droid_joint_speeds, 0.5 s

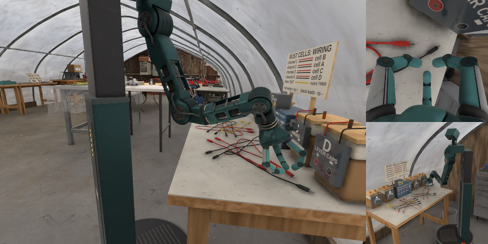R joints 65 19 93 30 -93 71, 326 -440 42, 10 -52 -85, -76 -59 27, 25, tips 0 -20 136, 18 11 137, -18 11 136. Torso joints 671. Base. Camera -233 -694 327, 52 81 -25, 84 -53 2

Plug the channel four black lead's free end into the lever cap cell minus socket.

[0.01, 0.01, -0.02, 0.01, 0.00, -0.01, 0.83, 0.000, 0.000, 0.000, 0.000, 0.000, 0.000, 0.000, 0.000, 0.000, 0.000, 0.000, 0.000, 0.000]
